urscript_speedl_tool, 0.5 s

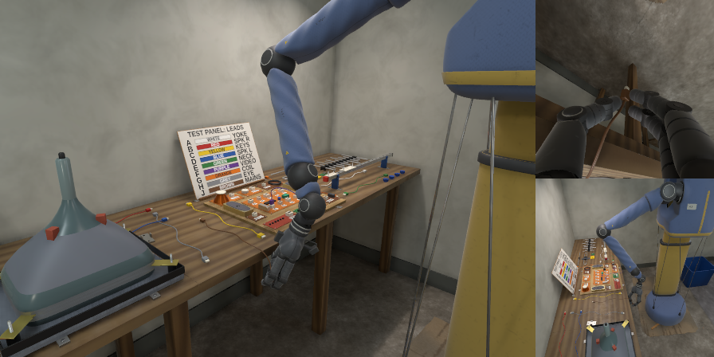R 10 585 886, -44 90 3, 1 3 -100, 11, tips 0 -17 176, 15 17 178, -15 17 178. Base. Camera 1232, 0 29 96, 100 0 0

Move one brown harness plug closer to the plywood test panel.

speedl(in_tool([0.000, 0.000, 0.000, 0.00, 0.00, 0.00]), a=5)
rq_move(246)
set_thumb([0.000, 0.002, 0.000])
set_index([0.000, 0.002, 0.001])
set_middle([0.000, -0.011, 0.000])
set_base([0.000, 0.000, 0.000])
